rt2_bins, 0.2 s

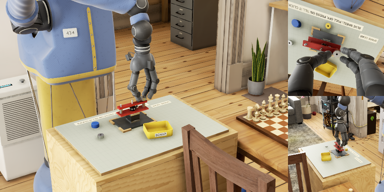R 698 46 122, 0 -1 -100, -30 96 -1, 25, tips 0 -24 177, 15 23 179, -15 23 178. Camera 2249 -754 894, -81 42 -41, 47 88 -1

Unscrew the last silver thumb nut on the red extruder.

0 127 128 128 128 128 58 213 128 128 128 128 128 128 128 128 128
